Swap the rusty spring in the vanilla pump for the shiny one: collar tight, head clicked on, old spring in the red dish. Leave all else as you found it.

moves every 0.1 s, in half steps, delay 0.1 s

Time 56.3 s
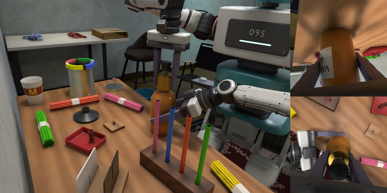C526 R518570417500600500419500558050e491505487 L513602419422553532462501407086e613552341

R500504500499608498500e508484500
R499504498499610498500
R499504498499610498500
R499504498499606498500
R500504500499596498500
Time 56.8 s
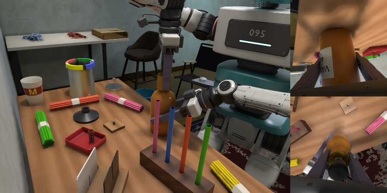C526 R518570417500600500507500600050e493500488 L513602419421553532462501407086e613552341

R502504499499580498512e507486502
R502504499499548498500
R500504500499514498500
R500502500500474500500
R500500500500440500500
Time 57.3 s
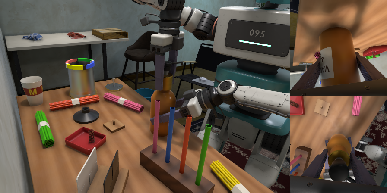C526 R518571417500600500560500580062e494498488 L513602419421553532462501407086e613552341

R500500500500414500500
R500500500498400501500
R500500500498396501500e494512502
R500500500500394500500
R500500500500394500500
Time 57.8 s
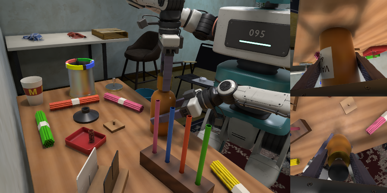C526 R518571417500600500486500599062e492502488 L513602419421552532462501407086e613552341

R500500500500396500500
R500500500500396500500e497510497
R499500498500394500500
R500500500500394500500
R500500500500396500500
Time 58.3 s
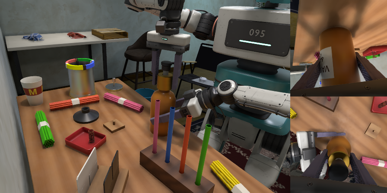C526 R518571417500600500409500542062e491506487 L513602419421552532462501407086e613552341

R500500500500396500500e498508499
R500500500500394500500
R500500500500394500500
R500500500500394500500
R500500500500396500500e498508499
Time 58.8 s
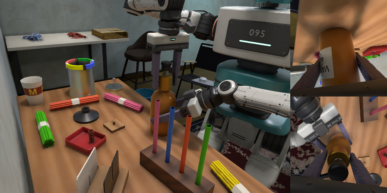C526 R518571417500600500415500447062e490509486 L513602419421553532462500407086e613552341

R500500500500398500500
R500500500500406500500
R500502500500422500480
R500500500500454500500
R500500500500482500500
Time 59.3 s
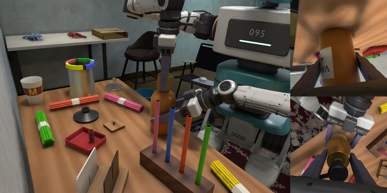C526 R518571417500600500487500401062e489512486 L513602419421553532462501407086e613552341

R500500500500494500500
hold
hold
hold
hold
R502500499500532500500
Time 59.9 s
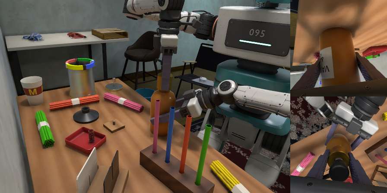C526 R518571417500600500496500400051e489513485 L513602419421553532462501407086e613552341

R502500499500566500500e503488503
R500502500500588500500
R500502500500600500500
R500502500500604500500
R500502500500606500500e503486503
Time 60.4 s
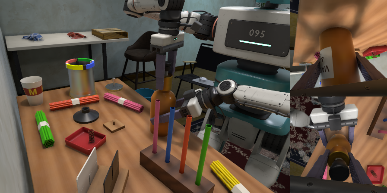C526 R518571417500600500432500426051e489511486 L513602419422553532462501407086e613552340

R500502500500606500500
R500502500500606500500
R500502500500606500500e505484503
R500502500500606500500
R500502500500604500500
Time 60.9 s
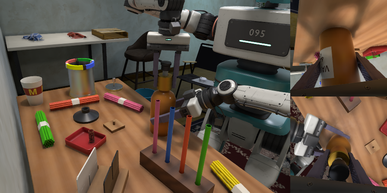C526 R518571417500600500401500517051e490507487 L513602419422553532462501407086e613552341

R499502498500604500500
R499502498500606500500e505484503
R502502499500606500500
R502502499500606500500
R500502500500606500500
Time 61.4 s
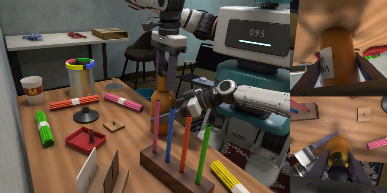C526 R518571417500600500460500592051e491503487 L513602419422553532462501407086e613552341

R500502500500606500500e507482502
R499502498500602500500
R501502498500592500500
R499502498500578500511
R500500500500548500500
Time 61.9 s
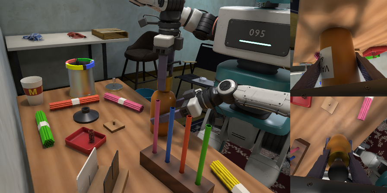C526 R518571417500600500549500587051e493500488 L513602419422553532462501407086e613552341

R500500500500514500500
R500500500500474500500
R500500500500438500500e498504501
R500500500500414500500
R500500500500402500500
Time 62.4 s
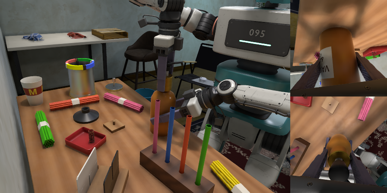C526 R518572417500600500533500594062e493500488 L513602419422553532462501407086e613552341

R500500500500396500500
R500500500500394500500
R500500500500394500500e496512499
R500500500500396500500
R500500500500396500500
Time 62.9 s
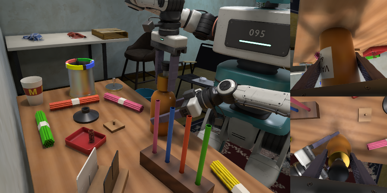C526 R518572417500600500440500580062e491504487 L513602419422553532462501407086e613552341

R500500500500394500500e496512499
R500500500500394500500
R500500500499394498500
R500502500499396498500
R500500500500396500500e498508499
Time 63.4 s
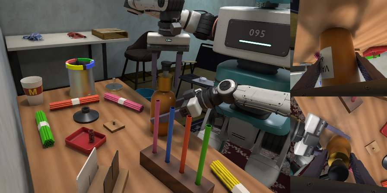C526 R518572417501600500400501494062e490508486 L513602419422553532462501407086e613552341

R500500500498394501500
R500500500500394500500
R500500500500396500500
R500500500500398500500e499506496
R500500500500406500500
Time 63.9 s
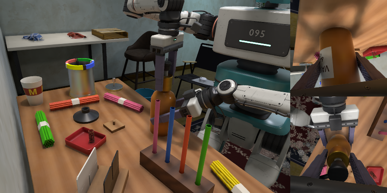C526 R518572417500600500450500414062e489512486 L513602419422553532462501407086e613552341

R500500500500422500480
R500500500500452500500
R500500500500480500500
hold
hold
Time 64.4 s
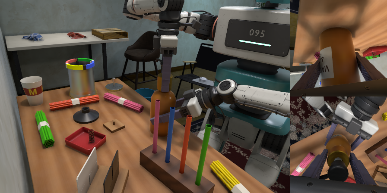C526 R518572417500600500496500400052e489513486 L513602419422553532462501407086e613552341

hold
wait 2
R501500498500532500500
R501500498500564500500
R502500499500586500500e503486503
R500500500500598500500
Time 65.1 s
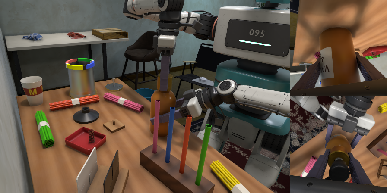C526 R518572417500600500474500404050e489513486 L513602419422553532462501407086e613552341

R500500500500604500500
R499500498500604500500
R501500498500602500500e504484501
R501500498500602500500
R500500500500602500500
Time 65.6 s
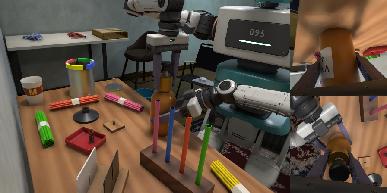C526 R518572417500600500406500465050e490509486 L513602419422553532462501407086e613552341

R500500500500602500500
R500500500500604500500e505484503
R499500498500604500500
R499500498500602500500
R499500498499602498500e506484500
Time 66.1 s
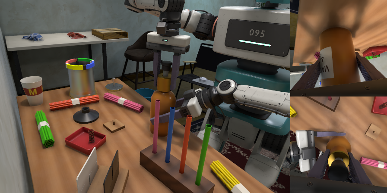C526 R518572417500600500418500557050e491506487 L513602419422553532462501407086e613552341

R499500498499604498500
R501500498500600500500
R501500498499582498500
R500500500499562498500
R500500500499546498500
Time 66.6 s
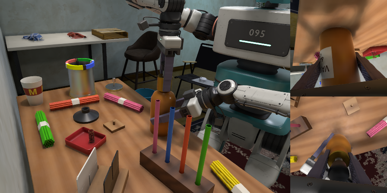C526 R518572417500600500494500600050e492502487 L513602419422553532462501407086e613552340

R500500500499534498500
R501500498499530498500e504490501
R501500498499530498500
R502500499499530498500
R500500500499528498500
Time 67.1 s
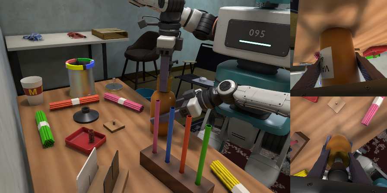C526 R518572417500600500528500596050e493500487 L513602419422553533462501408086e613552340

R499500498499522498500
R499500498499514498500
R499500498499512498500
R500500500499510498500
R502500499499510498500
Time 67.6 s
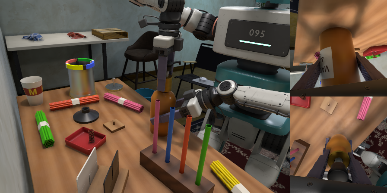C526 R518572417500600500545500589050e493500487 L513602419422553533462501408086e613552340

R500500500499512498500
R499500498499512498500
R499500498499514498500
R500500500500498500500 L500500500500498500500
hold
